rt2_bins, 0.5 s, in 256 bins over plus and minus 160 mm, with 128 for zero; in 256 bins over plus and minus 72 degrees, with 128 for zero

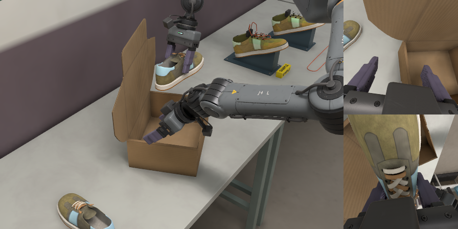R 446 39 305, 21 34 -91, -85 53 0, 59. L 501 254 216, 61 -34 -72, -42 -91 7, 88. Base. Camera 437 1156 930, 2 -81 -59, -100 -2 0

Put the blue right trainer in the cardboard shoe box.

0 141 139 141 129 128 139 120 182 188 147 101 130 197 16 128 128 128
